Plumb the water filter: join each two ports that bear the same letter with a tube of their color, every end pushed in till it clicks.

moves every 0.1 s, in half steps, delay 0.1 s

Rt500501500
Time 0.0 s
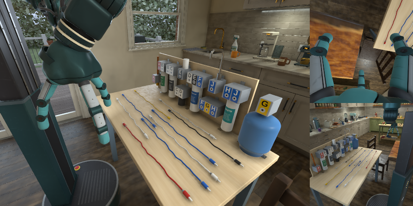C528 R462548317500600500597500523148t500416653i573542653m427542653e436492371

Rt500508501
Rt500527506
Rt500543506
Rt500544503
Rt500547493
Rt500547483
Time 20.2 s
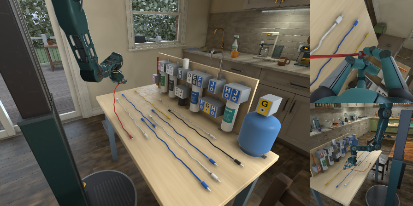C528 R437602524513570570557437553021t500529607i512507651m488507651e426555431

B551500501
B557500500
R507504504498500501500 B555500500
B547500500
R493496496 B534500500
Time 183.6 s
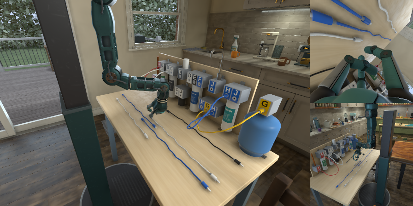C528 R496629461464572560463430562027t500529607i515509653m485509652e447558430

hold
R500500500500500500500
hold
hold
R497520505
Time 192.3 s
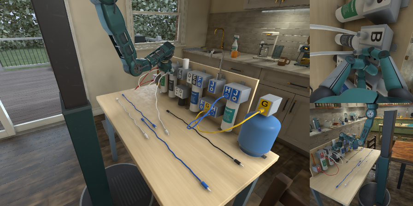C528 R528582526539564566581442508017t500529607i509505650m490505650e471553450

R508512508
R509512506
R508510508
R506510510
R500510506
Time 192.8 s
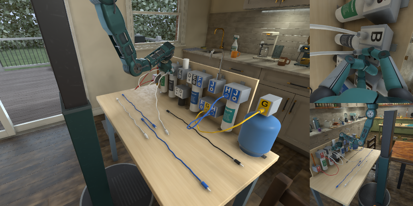C528 R528582526539564566581442508017t500529607i509505650m491505650e471553449

R495510503
R490510499
R485510496
hold
hold
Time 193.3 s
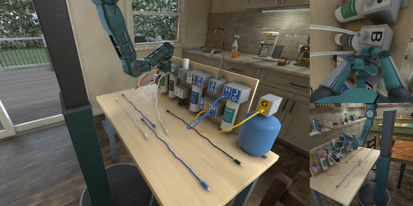C528 R527582526540564566581442508017t500529607i509505651m490506650e470553448

R486508498
hold
Ri503502499m497502499
Ri512507498m488507498
hold
Ri512507498m488507498
R500502500i504502502m497502502
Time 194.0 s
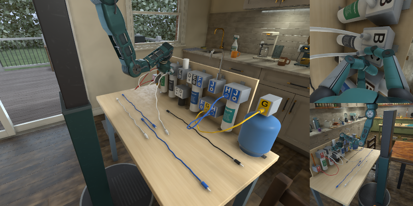C528 R525583526539565566581443509032t500529607i518511648m481511649e469554448

Ri499499503m502499503
Ri496498504m505497504
Ri496498502
Ri497498501
hold
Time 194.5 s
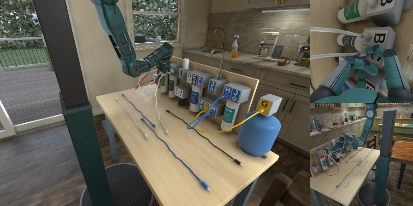C528 R526584526538565566582443509031t500529607i519511652m482511652e469554448

hold
hold
R498502499
R494504498500498500500
R492506498500496500500
R495504497
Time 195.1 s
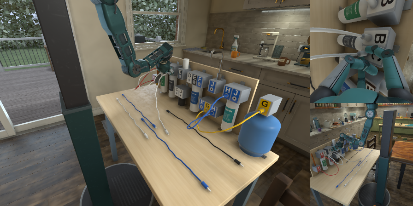C528 R525584526538565566581443509030t500529607i517510652m482510652e469554448

R497502497500498500500
hold
hold
hold
Ri481489492m518489493
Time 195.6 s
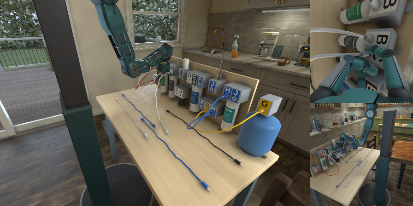C528 R524584525537565567581443511029t500529607i517510652m482510652e469554447

Ri479488490m521488490
Ri479488489m520489490
Ri477487484m524486484
Ri477487483m523487483
hold
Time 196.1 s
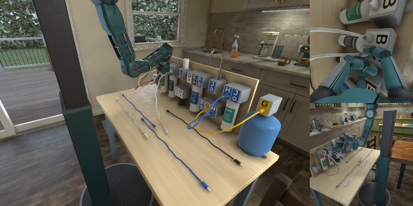C528 R524584525537565567581443510022t500529607i512507652m487507652e469554447

hold
Rm523487484
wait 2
R505500503
R511498507
R516496508
R520498511
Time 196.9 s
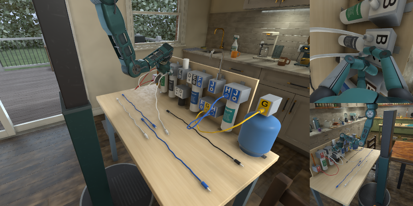C528 R525584525536565566582443511022t500529607i512507651m487507651e470553448

R525498515
R528496518
R529494516
R529494516
R523498516
